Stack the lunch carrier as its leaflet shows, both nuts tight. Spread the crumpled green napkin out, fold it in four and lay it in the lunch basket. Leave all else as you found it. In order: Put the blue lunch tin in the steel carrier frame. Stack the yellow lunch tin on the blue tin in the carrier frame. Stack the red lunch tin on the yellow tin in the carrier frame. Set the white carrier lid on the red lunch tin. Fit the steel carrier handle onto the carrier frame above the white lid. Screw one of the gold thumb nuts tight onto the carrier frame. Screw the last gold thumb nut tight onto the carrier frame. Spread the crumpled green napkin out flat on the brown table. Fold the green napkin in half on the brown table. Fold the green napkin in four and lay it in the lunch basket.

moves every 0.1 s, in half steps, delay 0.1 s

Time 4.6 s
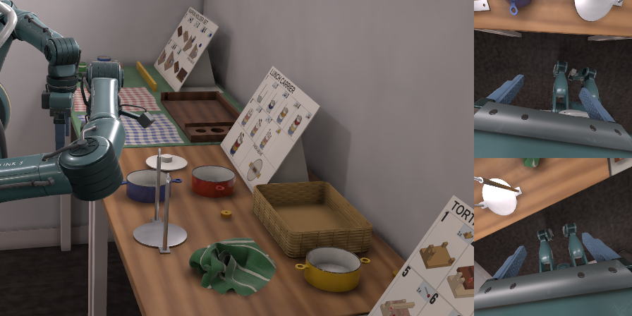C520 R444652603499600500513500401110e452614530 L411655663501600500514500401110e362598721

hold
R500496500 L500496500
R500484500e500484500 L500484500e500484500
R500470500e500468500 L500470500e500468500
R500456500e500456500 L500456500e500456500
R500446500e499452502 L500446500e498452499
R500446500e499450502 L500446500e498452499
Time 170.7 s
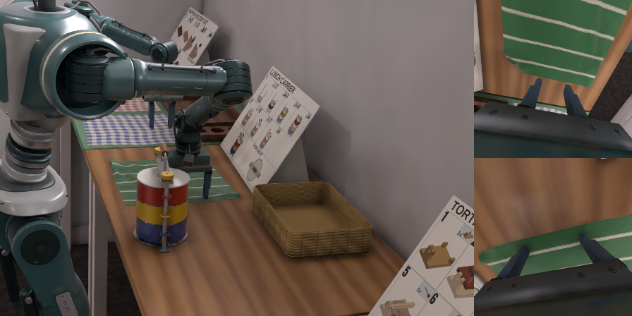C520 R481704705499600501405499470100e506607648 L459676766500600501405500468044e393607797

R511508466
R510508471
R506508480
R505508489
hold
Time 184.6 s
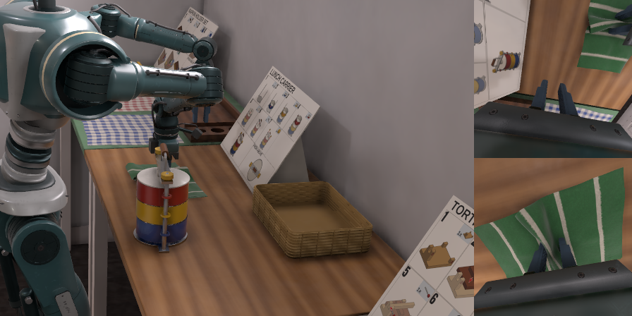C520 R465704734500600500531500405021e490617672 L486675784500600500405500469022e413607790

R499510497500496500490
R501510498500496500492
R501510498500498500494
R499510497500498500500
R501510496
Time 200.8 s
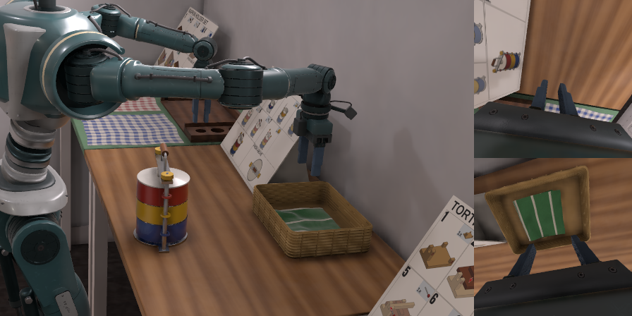C520 R555661666500600500531500405070e510597606 L486675784500600499405500469022e413607790

hold
hold
hold
hold
hold
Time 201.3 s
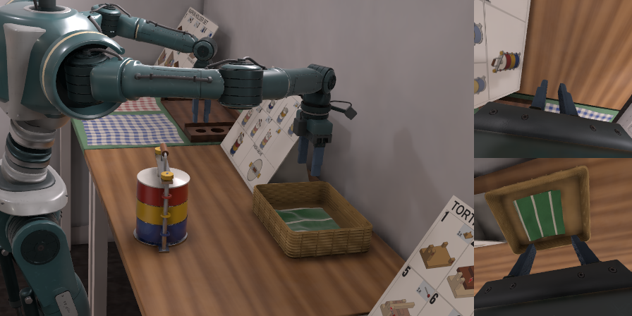C520 R555661666500600500531500405070e510597606 L486675784500600499405500469022e413607790

done
